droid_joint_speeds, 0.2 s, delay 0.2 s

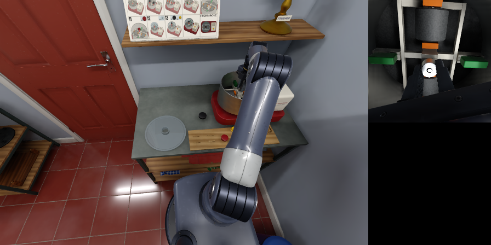R joints 25 59 43 0 79 -134, 621 -261 203, -1 0 -100, -94 -33 1, 22. Torso joints 539. Base. Camera 13 145 773, 57 -6 -82, -11 -99 0

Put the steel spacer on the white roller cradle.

[0.00, 0.02, 0.03, 0.00, -0.05, 0.00, 0.88, 0.000, 0.000, 0.000, 0.00]
